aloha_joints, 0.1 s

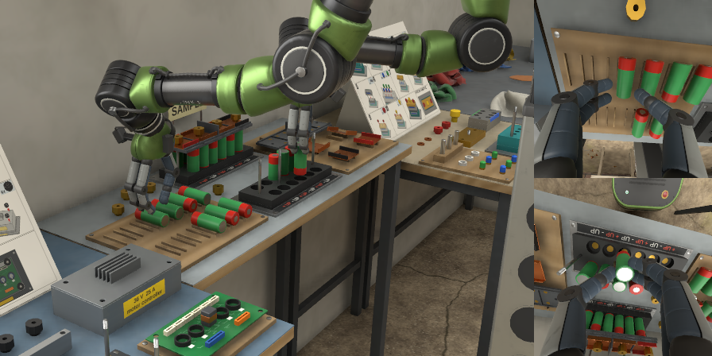R joints -27 -8 104 -40 -106 -79, 385 -144 951, 0 -1 -100, -14 99 -1, 17, tips 0 -17 145, 12 15 146, -12 18 146. L joints 1 17 66 39 -91 77, 553 158 907, 0 0 -100, -17 -99 0, 30, tips 0 24 146, 12 -23 146, -12 -23 147. Torso joints 816. Base. Camera -150 1258 1463, 37 -85 -37, -91 -41 2
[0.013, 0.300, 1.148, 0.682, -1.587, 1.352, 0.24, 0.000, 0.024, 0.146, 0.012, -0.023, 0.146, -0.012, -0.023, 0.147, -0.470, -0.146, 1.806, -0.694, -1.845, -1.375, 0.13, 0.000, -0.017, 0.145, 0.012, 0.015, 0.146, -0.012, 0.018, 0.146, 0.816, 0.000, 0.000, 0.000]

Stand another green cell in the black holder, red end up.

[0.012, 0.300, 1.147, 0.683, -1.585, 1.351, 0.24, 0.000, 0.025, 0.146, 0.012, -0.023, 0.147, -0.012, -0.024, 0.147, -0.466, -0.148, 1.809, -0.688, -1.843, -1.377, 0.01, 0.000, -0.006, 0.141, 0.012, 0.006, 0.143, -0.012, 0.007, 0.143, 0.816, 0.000, 0.000, 0.000]
